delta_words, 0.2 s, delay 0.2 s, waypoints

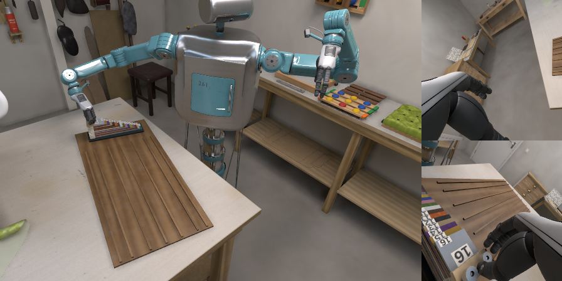R -560 808 1232, 0 100 0, 69 0 -72, 26, tips 15 27 125, 24 68 125, 6 67 125. L 396 427 930, 0 100 0, 23 0 97, 96, tips 15 12 123, 21 -106 124, 4 -106 125. Base. Camera 937, 3 59 81, 100 -5 0

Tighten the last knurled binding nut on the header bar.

R left 2 down 1 away 1 tipaway 0 close 6t500504500i500497500m500497500 L right 0 tipaway 0 B500500500
